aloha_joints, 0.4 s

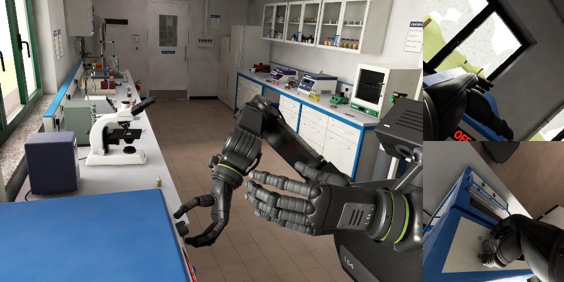R joints -42 140 67 112 -77 49 80, 534 -72 1399, 94 19 -28, -34 45 -83, 40, tips 12 13 105, 18 66 105, 3 66 105, -10 66 102, -23 68 92. L joints 89 55 -37 129 -127 64 -43, 453 118 1599, 43 -90 6, -90 -43 -10, 81, tips 13 10 103, 18 -89 104, 3 -89 105, -11 -90 102, -24 -88 86. Torso joints 890. Camera 658 466 1780, -28 -90 -34, -96 28 5
[1.561, 0.953, -0.639, 2.254, -2.210, 1.109, -0.742, 1.00, 0.013, 0.010, 0.103, 0.018, -0.089, 0.104, 0.003, -0.089, 0.105, -0.011, -0.090, 0.102, -0.024, -0.088, 0.086, -0.728, 2.435, 1.173, 1.953, -1.340, 0.860, 1.393, 0.50, 0.012, 0.013, 0.105, 0.018, 0.066, 0.105, 0.003, 0.066, 0.105, -0.010, 0.066, 0.102, -0.023, 0.068, 0.092, 0.890]

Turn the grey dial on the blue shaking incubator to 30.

[1.560, 0.954, -0.638, 2.255, -2.209, 1.108, -0.742, 1.00, 0.013, 0.010, 0.103, 0.018, -0.089, 0.104, 0.003, -0.089, 0.105, -0.011, -0.090, 0.102, -0.024, -0.088, 0.086, -0.706, 2.548, 1.175, 1.863, -1.276, 1.072, 1.126, 0.30, 0.014, 0.027, 0.103, 0.018, 0.059, 0.105, 0.003, 0.062, 0.105, -0.010, 0.060, 0.102, -0.023, 0.061, 0.092, 0.890]
